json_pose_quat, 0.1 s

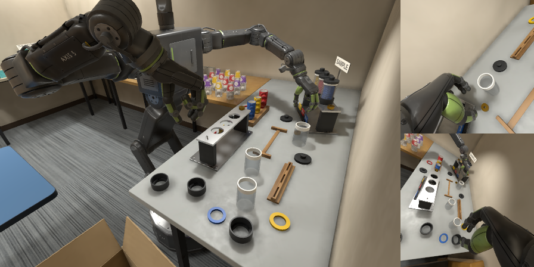R 403 -371 363, 0 0 -100, 46 89 0, 18, tips 15 30 124, 24 63 125, 6 63 125, -10 40 66, -21 39 60. L 545 286 153, -4 -3 -100, -95 31 3, 47, tips 15 -16 125, 24 -78 125, 6 -78 125, -10 -40 66, -21 -39 60. Base. Camera 683 -686 573, -52 68 -53, 81 58 -6
{"right": {"position": [0.403, -0.371, 0.363], "rotation": [0.002, -0.237, -0.972, 0.002], "gripper": 0.018, "thumb": [0.015, 0.030, 0.124], "index": [0.024, 0.063, 0.125], "middle": [0.006, 0.063, 0.125], "ring": [-0.010, 0.040, 0.066], "little": [-0.021, 0.039, 0.060]}, "left": {"position": [0.545, 0.286, 0.153], "rotation": [0.023, 0.587, -0.809, -0.001], "gripper": 0.047, "thumb": [0.015, -0.016, 0.125], "index": [0.024, -0.078, 0.125], "middle": [0.006, -0.078, 0.125], "ring": [-0.010, -0.040, 0.066], "little": [-0.021, -0.039, 0.060]}, "base": [0.000, 0.000, 0.000]}

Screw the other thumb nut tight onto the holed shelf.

{"right": {"rotation": [0.003, -0.237, -0.972, 0.002]}, "left": {"position": [0.549, 0.296, 0.115], "rotation": [-0.001, 0.605, -0.796, 0.003]}}
